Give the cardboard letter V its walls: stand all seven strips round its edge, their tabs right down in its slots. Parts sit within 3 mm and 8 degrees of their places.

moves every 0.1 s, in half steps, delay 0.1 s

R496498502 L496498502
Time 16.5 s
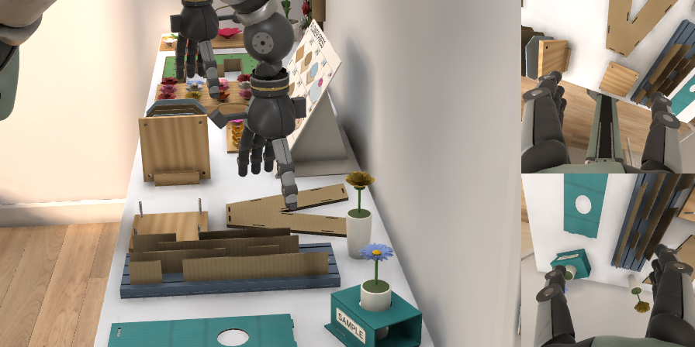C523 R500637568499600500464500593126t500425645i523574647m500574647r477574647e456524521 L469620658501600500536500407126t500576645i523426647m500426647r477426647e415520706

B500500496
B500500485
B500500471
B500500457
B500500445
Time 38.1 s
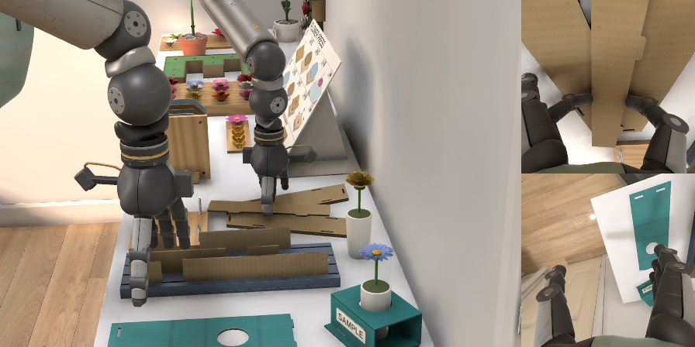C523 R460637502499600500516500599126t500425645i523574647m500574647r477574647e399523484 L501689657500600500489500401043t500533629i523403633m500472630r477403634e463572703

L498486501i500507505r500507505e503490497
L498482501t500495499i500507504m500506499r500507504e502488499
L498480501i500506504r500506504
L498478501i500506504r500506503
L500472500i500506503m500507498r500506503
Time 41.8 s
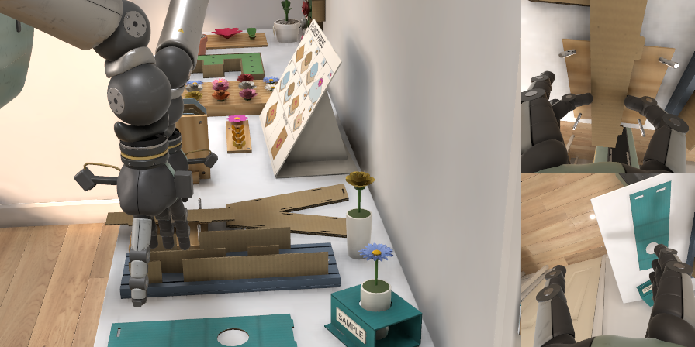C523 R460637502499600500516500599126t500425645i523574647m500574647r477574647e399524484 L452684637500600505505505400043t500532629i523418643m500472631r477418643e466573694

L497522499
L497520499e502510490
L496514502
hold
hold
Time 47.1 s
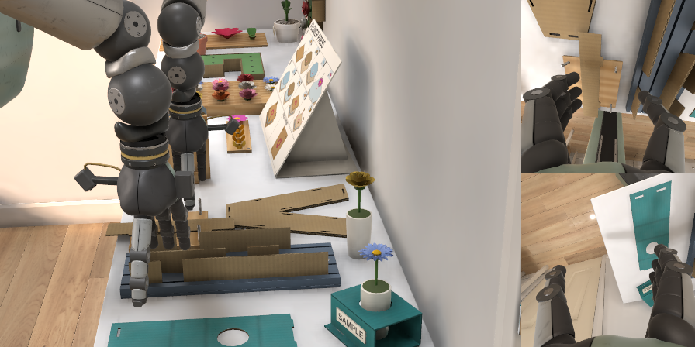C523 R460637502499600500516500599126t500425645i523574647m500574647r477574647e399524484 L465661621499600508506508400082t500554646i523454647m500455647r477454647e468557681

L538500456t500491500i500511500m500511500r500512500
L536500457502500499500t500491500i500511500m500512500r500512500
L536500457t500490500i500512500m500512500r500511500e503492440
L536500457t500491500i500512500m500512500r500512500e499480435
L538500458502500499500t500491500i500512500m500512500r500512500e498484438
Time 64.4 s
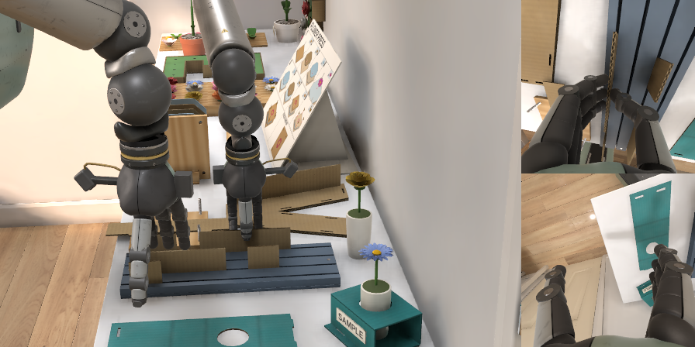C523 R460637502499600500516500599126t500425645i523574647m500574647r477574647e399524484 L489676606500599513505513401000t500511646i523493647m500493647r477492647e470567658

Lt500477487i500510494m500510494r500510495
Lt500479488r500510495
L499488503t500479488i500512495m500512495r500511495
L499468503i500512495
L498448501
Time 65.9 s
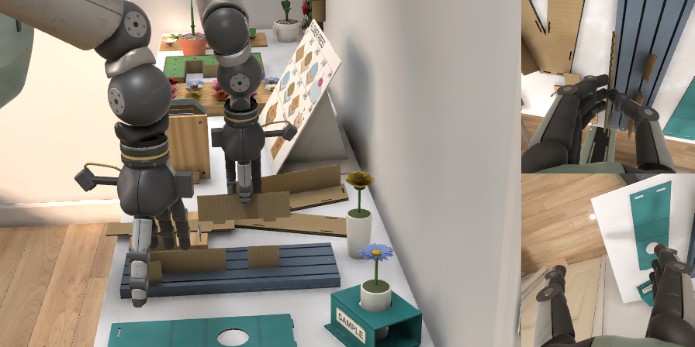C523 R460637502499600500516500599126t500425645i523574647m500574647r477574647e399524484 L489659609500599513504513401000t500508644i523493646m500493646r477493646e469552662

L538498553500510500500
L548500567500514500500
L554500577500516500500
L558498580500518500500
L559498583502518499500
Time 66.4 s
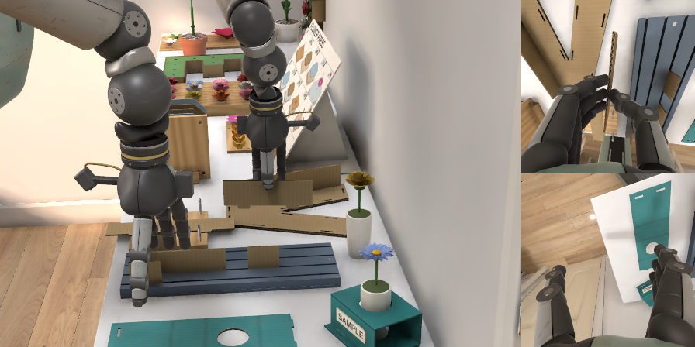C523 R460637502499600500516500599126t500425645i523574647m500574647r477574647e399524484 L503659627502599514491514401000t500508644i523493646m500493646r477493646e468551673

L559498583502518499500
L559498582500518500500e499514533
L557500578500516500500e499516529
L548514567500514500500e503524516
L534528551500512500500e505540513
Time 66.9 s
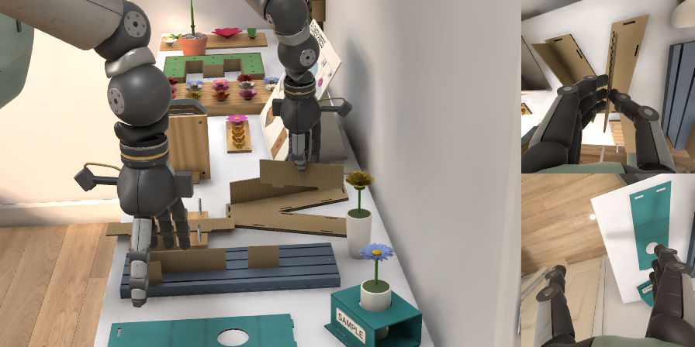C523 R460637502499600500516500599126t500425645i523574647m500574647r477574647e399524484 L519660648504599514476514404000t500508644i523493646m500493646r477493646e468553682

L515546526e508550503
L504554509502502499500
L499550503
L498538501
L496520502
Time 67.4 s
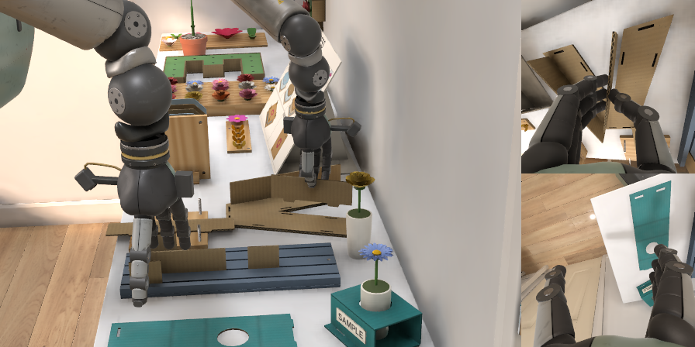C523 R460637502499600500516500599126t500425645i523574647m500574647r477574647e399524484 L522673651504599515473515405000t500508644i523493646m500493646r477493646e469564681

L498504501
hold
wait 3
L497498499
hold
hold
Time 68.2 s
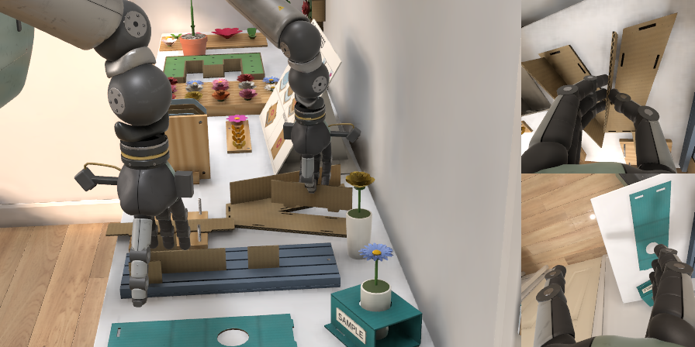C523 R460637502499600500516500599126t500425645i523574647m500574647r477574647e399524484 L522674651504599515473515405000t500508644i523493646m500493646r477493646e469564681

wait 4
L495498498
L494500492
L493500488
L493502490
L495502493
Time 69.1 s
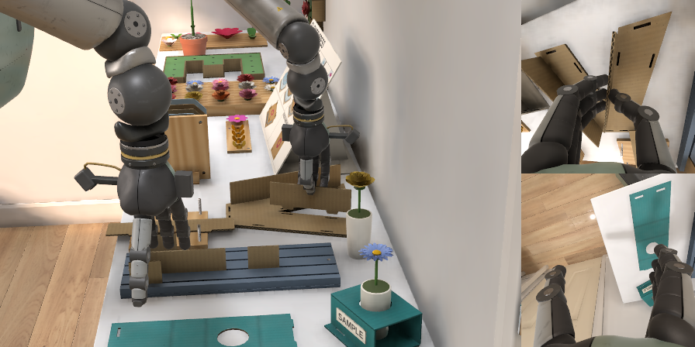C523 R460637502499600500516500599126t500425645i523574647m500574647r477574647e399524484 L521674649504599515473515405000t500508644i523493646m500493646r477493646e469564680

L496502495
L497504497
L497504499
L498506501
L499508503
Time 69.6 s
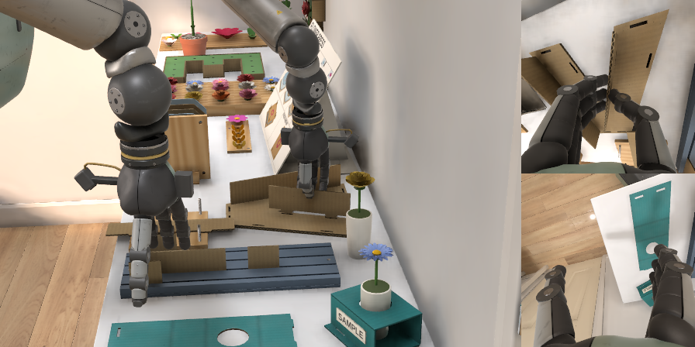C523 R460637502499600500516500599126t500425645i523574647m500574647r477574647e399524484 L521676647504599515473515405000t500508644i523493646m500493646r477493646e470565679

L499510503
L498508501
hold
hold
L497500503
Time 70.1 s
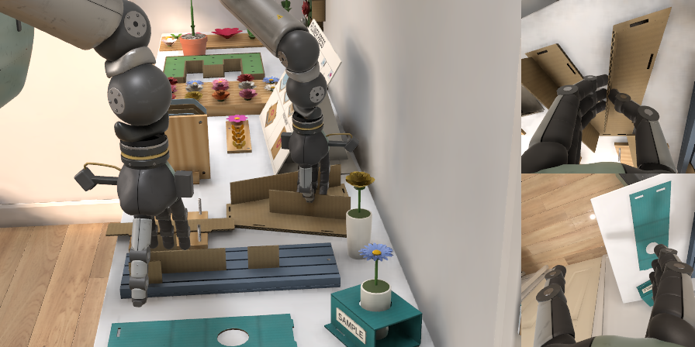C523 R460637502499600500516500599126t500425645i523574647m500574647r477574647e399524484 L521677647504599515473515405000t500508644i523493646m500493646r477493646e470566679

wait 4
Lt500487493i500508496m500508496r500507497
Lt500497498i500502499m500502499r500502499
Lt500501500i500499500m500499500r500499500
hold
Li500499500m500499500r500499500
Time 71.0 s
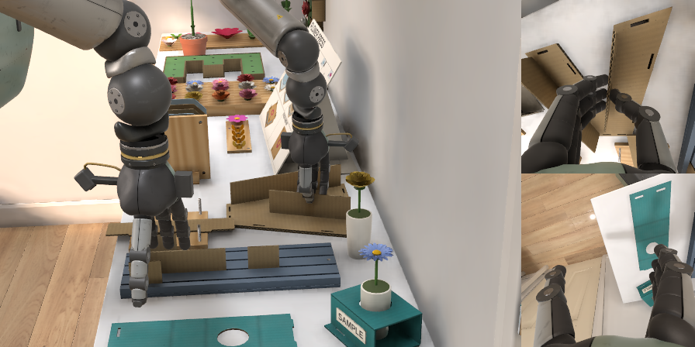C523 R460637502499600500516500599126t500425645i523574647m500574647r477574647e399524484 L521677648504599514473515405001t500510645i523492647m500492647r477492647e470566679

Lt500501500i500499500m500499500r500499500
Lt500504500i500496500m500496500r500496500
Lt500506500i500494500m500494500r500495500
Li500495500m500495500
Lt500503500
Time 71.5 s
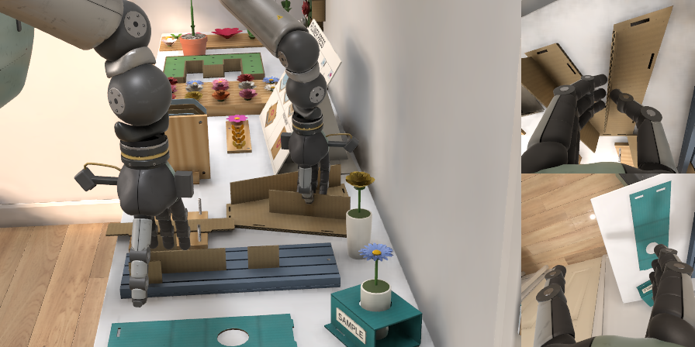C523 R460637502499600500516500599126t500425645i523574647m500574647r477574647e399524484 L521678648504599515473515405009t500514645i523487647m500487647r477487647e470567679

Li500499500m500499500
L498496501
L498490501
L498474501
L495458498
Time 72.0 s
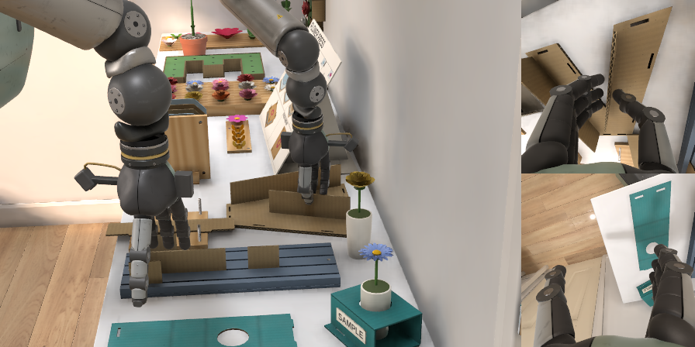C523 R460637502499600500516500599126t500425645i523574647m500574647r477574647e399524484 L521677648504599515473515405013t500516645i523486647m500485647r477486647e470566679

L484452487500498500500
L469460472500496500500
L449478452500492500500
L433494439500490500500
L427500431498490501500
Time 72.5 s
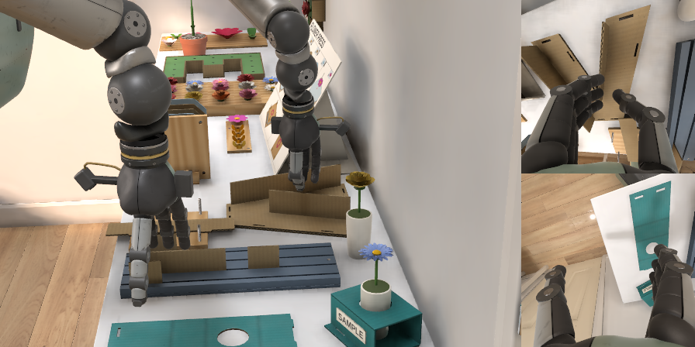C523 R460637502499600500516500599126t500425645i523574647m500574647r477574647e399524484 L514667641504599515476515404013t500516645i523486647m500485647r477486647e469560680

L424502428498488501500
L422502429500488500500
L425502430500488500500
L425500425498488501500e502490438
L425500430500488500500e500482433
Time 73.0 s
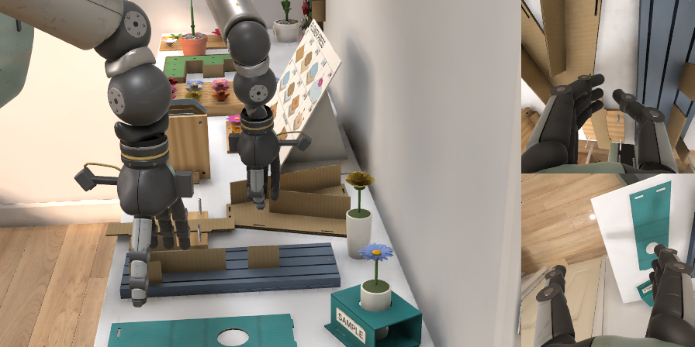C523 R460637502499600500516500599126t500425645i523574647m500574647r477574647e399524484 L492668619502599514488514402013t500516645i523486647m500485647r477486647e470561669

L425500430500488500500
L424502428498488501500
L425502430498490501500e493496431
L428500433500490500500e490494426
L432500438500490500500e490506435
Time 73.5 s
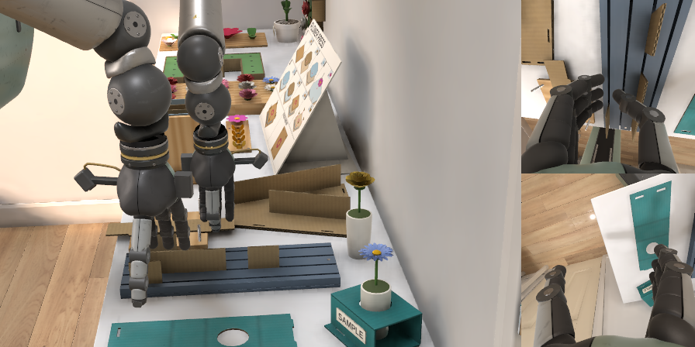C523 R460637502499600500516500599126t500425645i523574647m500574647r477574647e399523484 L472669600501599514498514401013t500516645i523485647m500485647r477486647e469559651

L442500444498490501500e488506446
L456500462e488496455
L470498476500496500500e489488463
L485500489e493490479
hold
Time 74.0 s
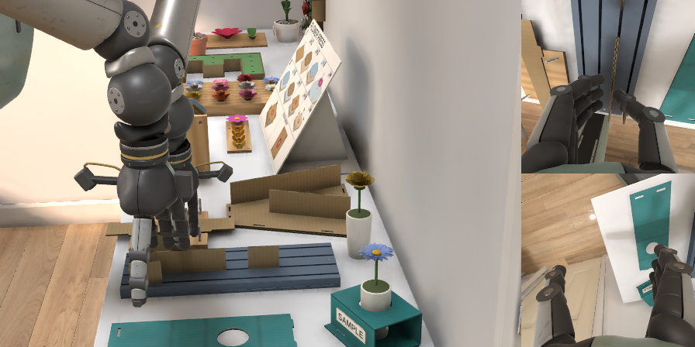C523 R460637502499600500516500599126t500425645i523574647m500574647r477574647e399524484 L459669588499599514505514401013t500516645i523486647m500485647r477486647e466558640

hold
hold
hold
hold
L498498501
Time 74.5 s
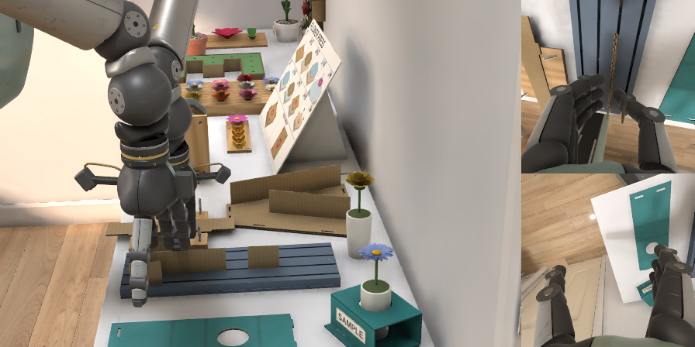C523 R460637502499600500516500599126t500425645i523574647m500574647r477574647e399524484 L459669588499599514505514401013t500516645i523486647m500485647r477486647e466558640

hold
hold
L499498503
hold
L499502503
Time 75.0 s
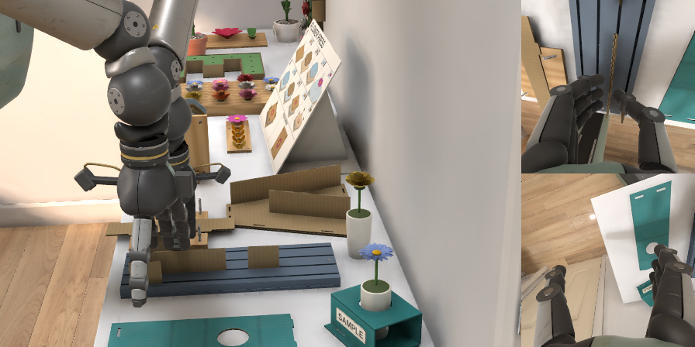C523 R460637502499600500516500599126t500425645i523574647m500574647r477574647e399524484 L459669588499599514505514401013t500516645i523486647m500485647r477486647e466558640

L497516503497500499500
L497528503
L497528503499500498500
L499522503
L498512501
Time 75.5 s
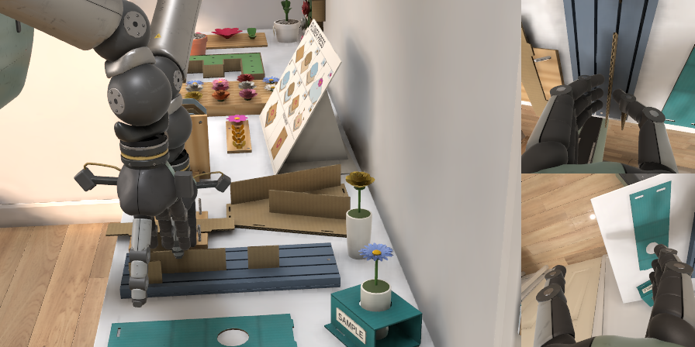C523 R460637502499600500516500599126t500425645i523574647m500574647r477574647e399524484 L459675588500599513505513401013t500516645i523486647m500485647r477486647e466562639

hold
L497500503
hold
L499498503
hold
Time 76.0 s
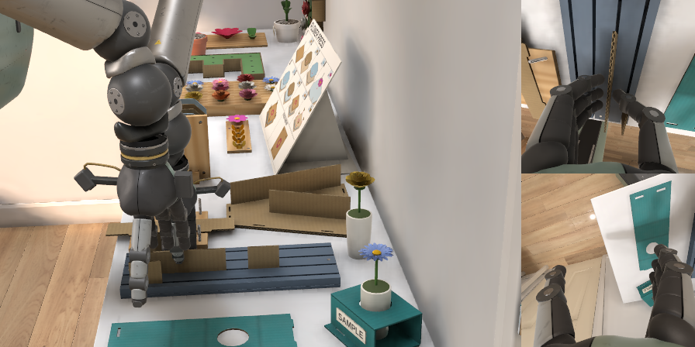C523 R460637502499600500516500599126t500425645i523574647m500574647r477574647e399524484 L459676588500599513505513401013t500516645i523486647m500485647r477486647e466563639

hold
L499498503
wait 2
Lt500498500i500502500m500503500r500502500
Lt500495500i500505500m500505500r500505500
Li500505500m500505500r500505500
Lt500495500i500505500m500506500r500505500
Lt500495500i500505500m500506500r500506500
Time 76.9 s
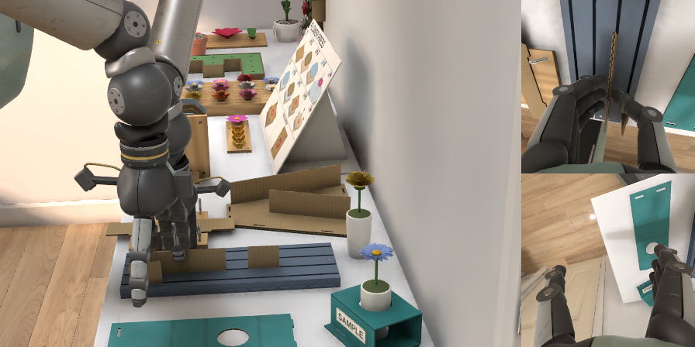C523 R460637502499600500516500599126t500425645i523574647m500574647r477574647e399524484 L459676588500599513505513401006t500513645i523489647m500489647r477489647e466563639

Lt500495500i500505500m500506500r500505500
Lt500496498i500502499m500503499r500502499
Lt500488494i500506497m500506497r500505497
Lt500480489i500509495m500510494r500509495
Lt500480488i500510495m500511494r500511495
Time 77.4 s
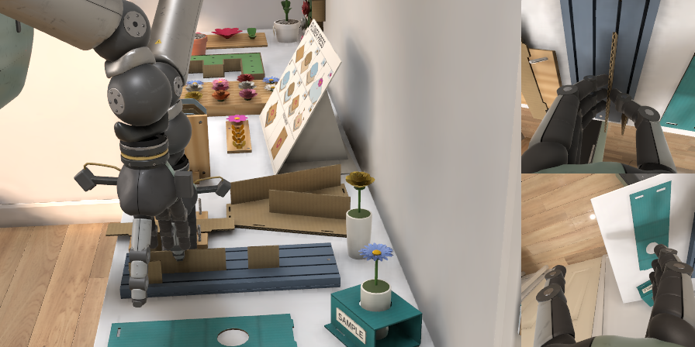C523 R460637502499600500516500599126t500425645i523574647m500574647r477574647e399524484 L459676588500599513505513401000t500510645i523493647m500493647r477493647e466563639

L499494503t500479488i500511495m500512494r500511495
L499474503t500480489
L498452501
L498432501
L498426505
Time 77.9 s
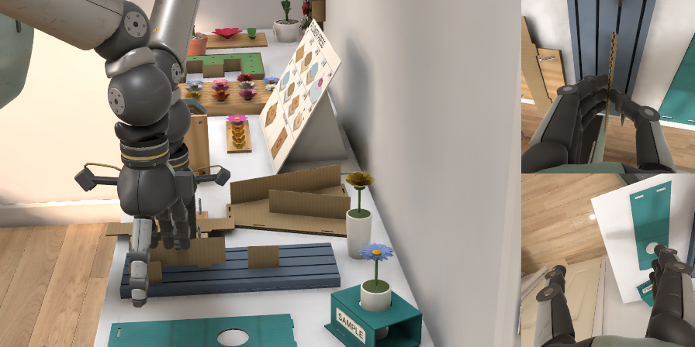C523 R460637502499600500516500599126t500425645i523574647m500574647r477574647e399524484 L459667588500599513505513401000t500509644i523493646m500493646r477493646e466557641

L496444517
L498470527
L500488520
hold
L496500502
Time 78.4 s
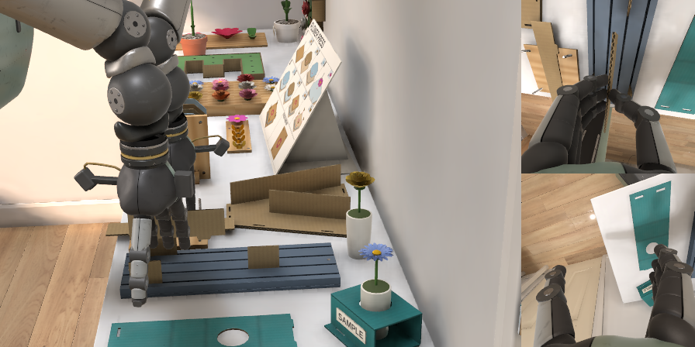C523 R460637502499600500516500599126t500425645i523574647m500574647r477574647e399524484 L459659592500599513505513401000t500509644i523493646m500493646r477493646e466551646

hold
hold
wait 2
L497500503
hold
hold
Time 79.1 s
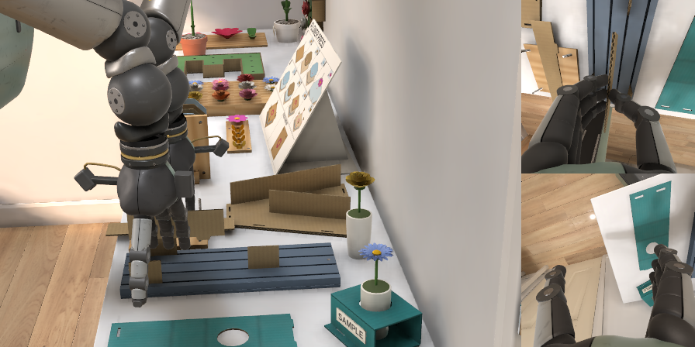C523 R460637502499600500516500599126t500425645i523574647m500574647r477574647e399524484 L459659592500599513505513401000t500509644i523493646m500493646r477493646e466551646

L500498504500498500500
L512498519
L526498537500496500500
L541498556500492500500
L552500571500492500500
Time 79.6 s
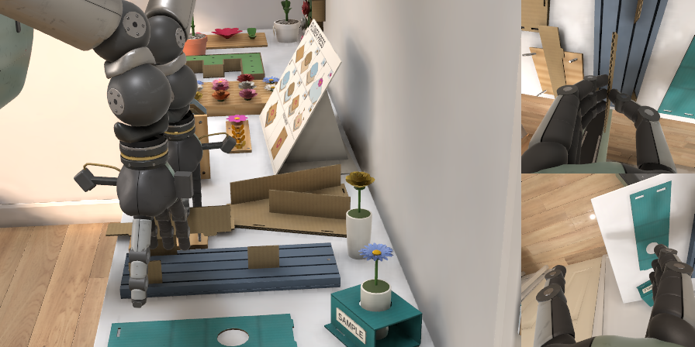C523 R460637502499600500516500599126t500425645i523574647m500574647r477574647e399524484 L465659598500599514509513401000t500509644i523493646m500493646r477493646e468551653

L560500581500492500500
L564498584500490500500
L566498585500488500500e498492568
L565498586500490500500e495492561
L565498586500490500500
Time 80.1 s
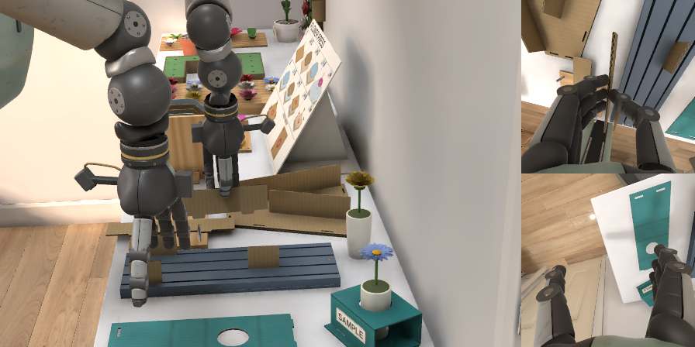C523 R460637502499600500516500599126t500425645i523574647m500574647r477574647e399524484 L483659621498599513518513402000t500509644i523493646m500493646r477493646e468549673

L564500584500490500500
L566498585502490499500
L566498585502490499500
L564498584500490500500
L565500586500490500500
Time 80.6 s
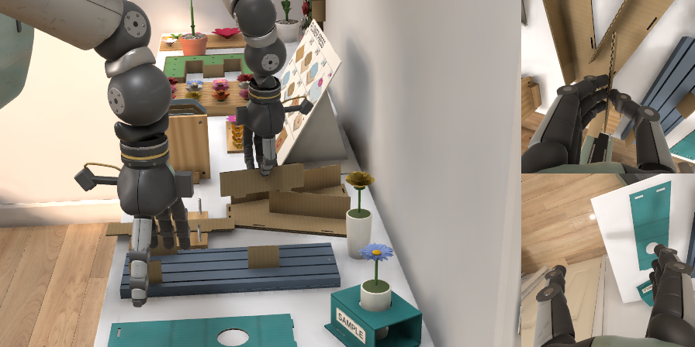C523 R460637502499600500516500599126t500425645i523574647m500574647r477574647e399524484 L501659644496599513527514405000t500509644i523493646m500493646r477493646e466550686

L565500586500490500500
L563500582502490499500e501524517
L554510571502490499500
L544524557502492499500
L525542533
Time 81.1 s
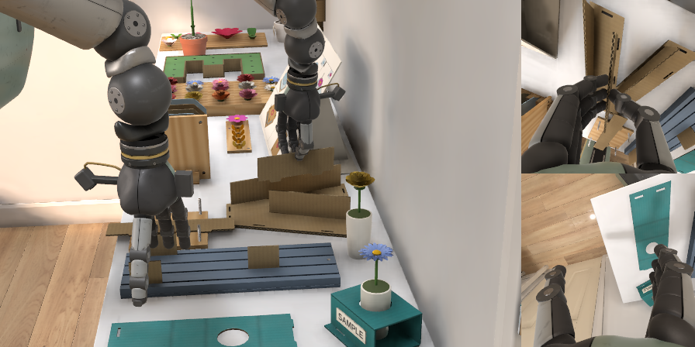C523 R460637503499600500516500599126t500425645i523574647m500574647r477574647e399524484 L518662664495599514535515408000t500509644i523493646m500493646r477493646e466556690

L507554512e508548494
L499550503499500498500e506550499
L498540501
L498522501
hold
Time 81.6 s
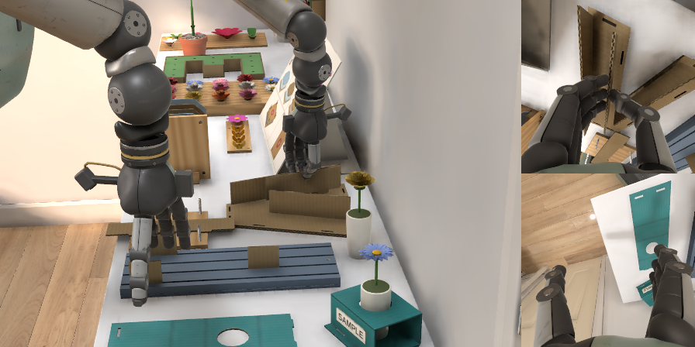C523 R460637503499600500516500599126t500425645i523574647m500574647r477574647e399523484 L519674665495599513536514408000t500509644i523493646m500493646r477493646e467565690

hold
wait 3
L497498499
hold
hold
hold
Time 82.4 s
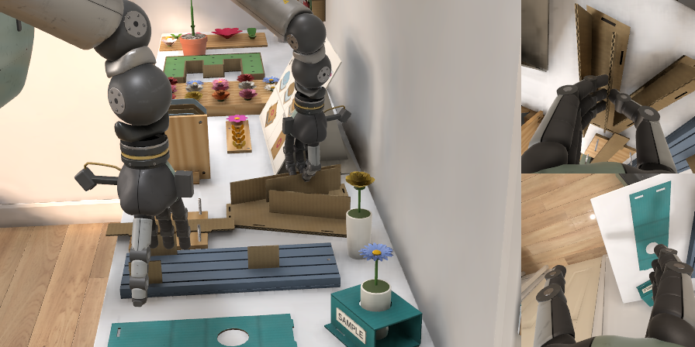C523 R460637502499600500516500599126t500425645i523574647m500574647r477574647e399523484 L519673665495599513536514408000t500509644i523493646m500493646r477493646e467565690

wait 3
L501500497
L504500494
L505500491
L506500493
L502502495
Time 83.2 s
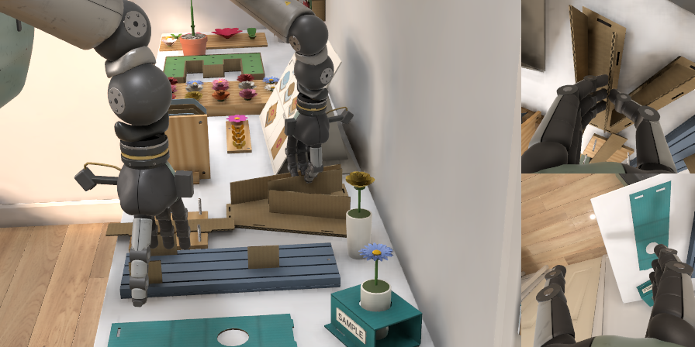C523 R460637502499600500516500599126t500425645i523574647m500574647r477574647e399523484 L520674663495599513536514408000t500509644i523493646m500493646r477493646e468566687

L501504497
L499504498
L498504501
L496506502
L496508502
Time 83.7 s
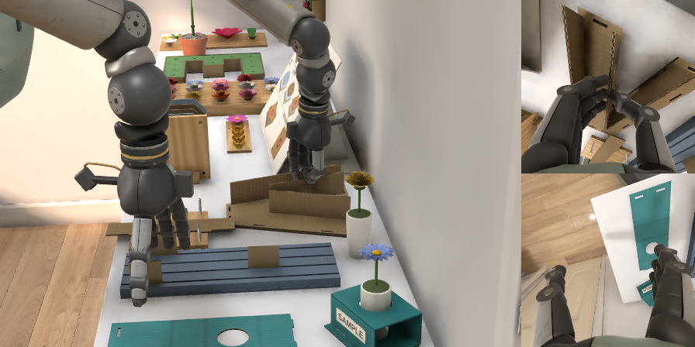C523 R460637502499600500516500599126t500425645i523574647m500574647r477574647e399523484 L521675663495599513536514408000t500509644i523493646m500493646r477493646e468567686

L496510502
L498510501
hold
L498500501
hold
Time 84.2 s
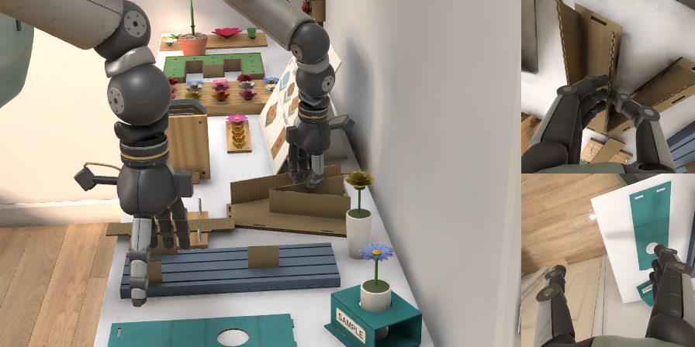C523 R460637502499600500516500599126t500425645i523574647m500574647r477574647e399523484 L521677663495599514536514408000t500509644i523493646m500493646r477493646e469568686

hold
Lt500482491i500510496
Lt500491496i500505498m500506498r500506498
Lt500501500i500501500m500500501r500500501
Li500499500m500499500r500499500
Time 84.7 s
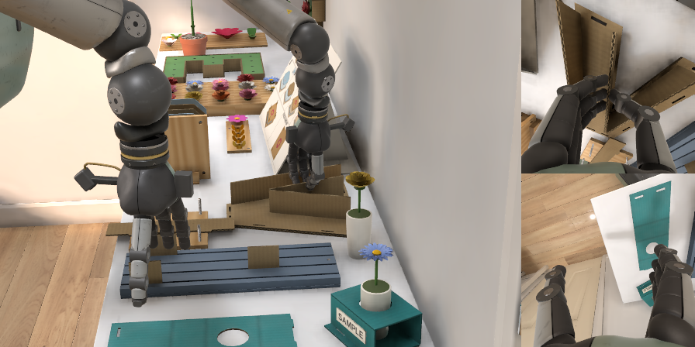C523 R460637502499600500516500599126t500425645i523574647m500574647r477574647e399524484 L521677663495599514536514408000t500510644i523493646m500493647r477492647e468568686

hold
Lt500500499i500499499m500499499r500499499
Lt500501500i500498500m500498500r500498500
Lt500505500i500495500m500495500r500495500
Lt500505500
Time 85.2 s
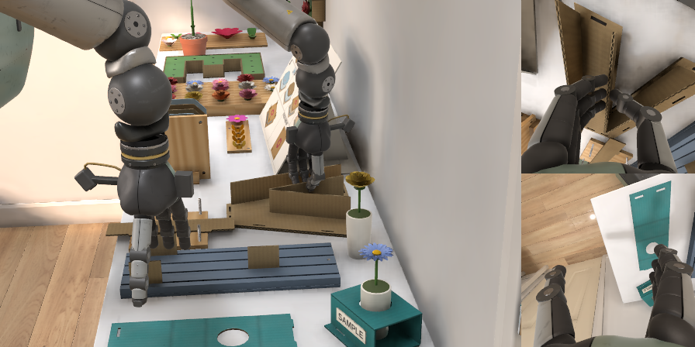C523 R460637502499600500516500599126t500425645i523574647m500574647r477574647e399523484 L521678663495599513536514408005t500512644i523490646m500490647r477490647e469568686

Lm500496500
Lt500502500i500498500r500498500
L498496501
Lt500500501
L498484501
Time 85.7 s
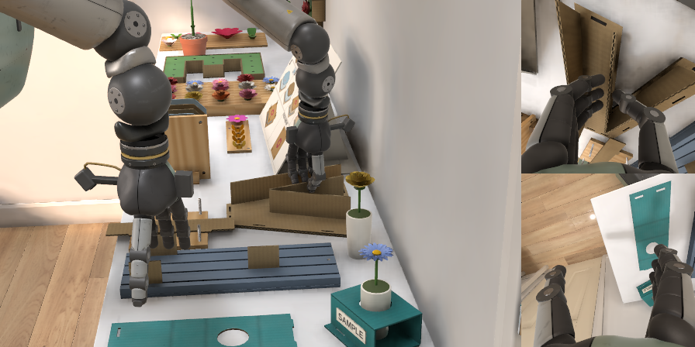C523 R460637502499600500516500599126t500425645i523574647m500574647r477574647e399523484 L521677663495599513536514408012t500516644i523486646m500486647r477486647e468568686

L496466502
L483458496500502500500
L463462490498504501500
L439474480496508500500
L418488472496510500500
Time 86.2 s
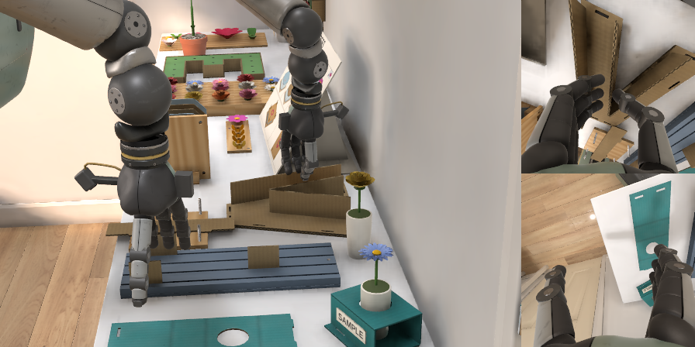C523 R460637502499600500516500599126t500425645i523574647m500574647r477574647e399523484 L514669660496599512533513406012t500515645i523486646m500486647r477486647e466561693

L406496468496512500500
L403498465493512499500t500501500
L401500466493512499500e485494532
L403500465494512501500e490494522
L403498465494512501500
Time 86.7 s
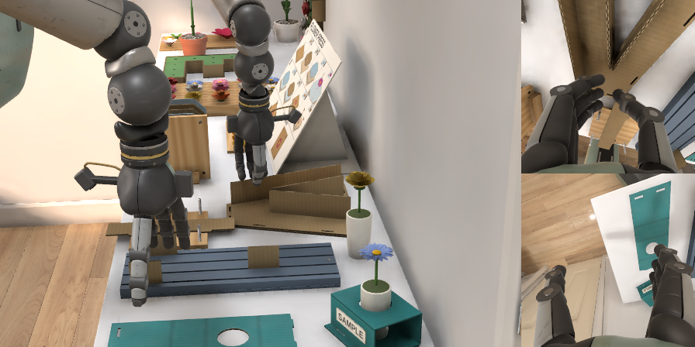C523 R460637503499600500516500599126t500425645i523574647m500574647r477574647e399524484 L488669651498600507522507403013t500516645i523486646m500486647r477486647e462559703

L405498464494512501500
L403502467496512500500
L403506467496512500500
L408512467494512501500
L421516473494510501500e509514485
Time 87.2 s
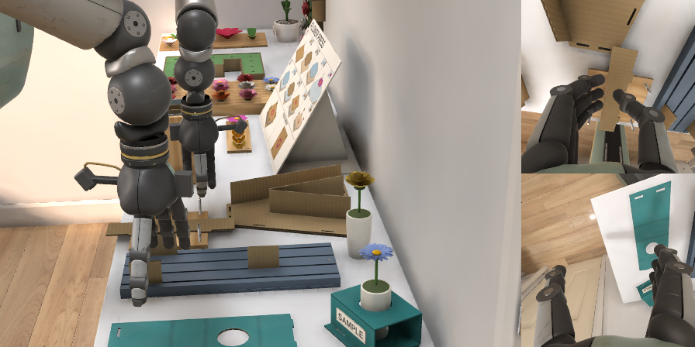C523 R460637502499600500516500599126t500425645i523574647m500574647r477574647e399524484 L464670642500600503512503401013t500516645i523486646m500486647r477486647e462561704

L437516479496508500500
L452514484497506499500
L470508491498504501500
hold
hold
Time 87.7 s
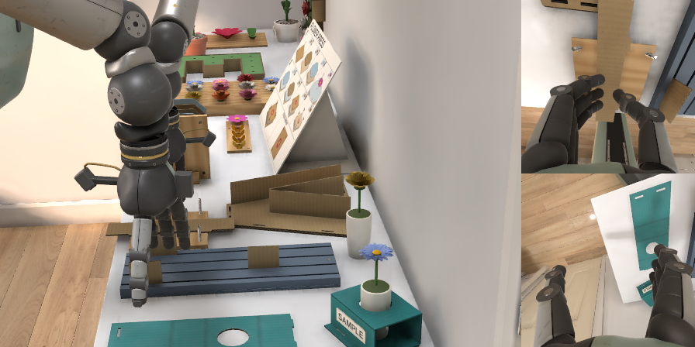C523 R460637502499600500516500599126t500425645i523574647m500574647r477574647e399524484 L451673637500600500506500400013t500516645i523486646m500486647r477486647e464565700

hold
L498500501
hold
L498500501
hold
L498500501
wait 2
Li500499501m500499500r500499500
Lt500510503i500484504m500490503r500484504
Lt500527506i500453504m500470505r500453504
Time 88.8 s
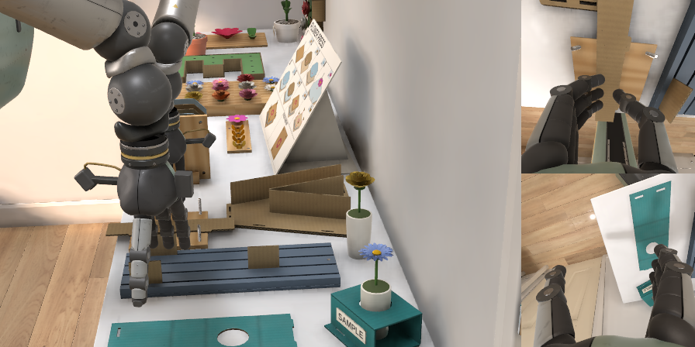C523 R460637502499600500516500599126t500425645i523574647m500574647r477574647e399524484 L451673637500600500506500400014t500516645i523485647m500485647r477485647e464565699

Lt500545503i500429492m500453502r500429492
Lt500548498i500432481m500451497r500432481
Lt500536495i500455479r500455479
hold
Lt500512496i500490492r500490492
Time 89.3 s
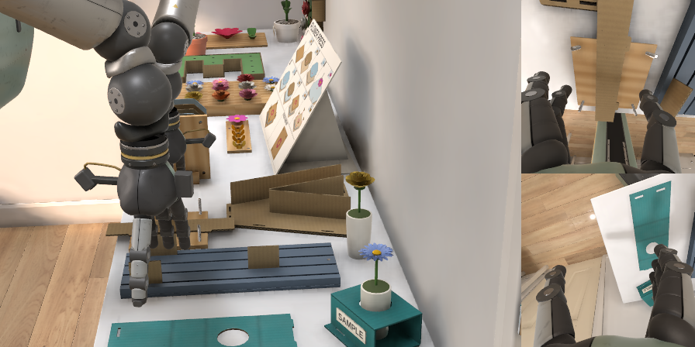C523 R460637502499600500516500599126t500425645i523574647m500574647r477574647e399524484 L451673637500600500506500400121t500567648i523404635m500429648r477404635e464565699

Lt500508497m500498499
Lt500502498m500501499
L499502503t500496499m500505499
L499504503t500492500m500508500
L498504501t500490500m500510500
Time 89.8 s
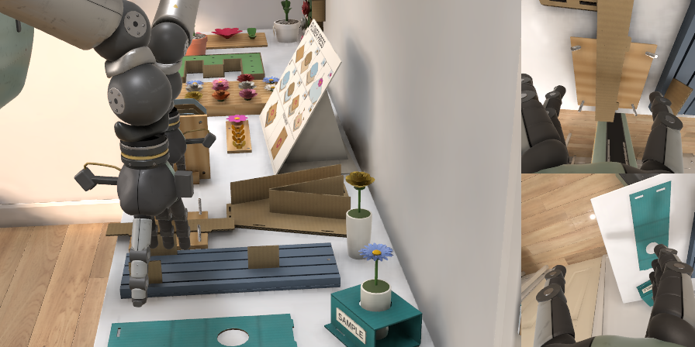C523 R460637502499600500516500599126t500425645i523574647m500574647r477574647e399524484 L451674637500600500506500400123t500571645i523398629m500431647r477397629e464565700

L498506501t500489500m500510500
L498506501t500491500m500510500
L498506501t500493500m500510500
L498506501t500495500m500511500
L498508501t500494500m500511500
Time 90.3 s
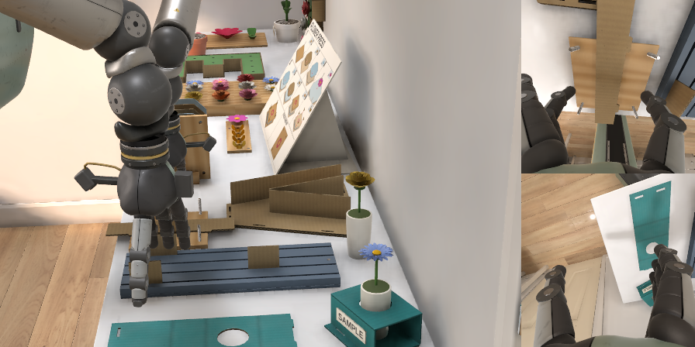C523 R460637502499600500516500599126t500425645i523574647m500574647r477574647e399524484 L451676637500600500506500400095t500559645i523398629m500446647r477397629e464567699

L498508501t500493499m500511496
L499508503t500492499m500511491
L499508503t500492500m500511488
L498508501t500492497m500504493
L498508501t500491494m500504493
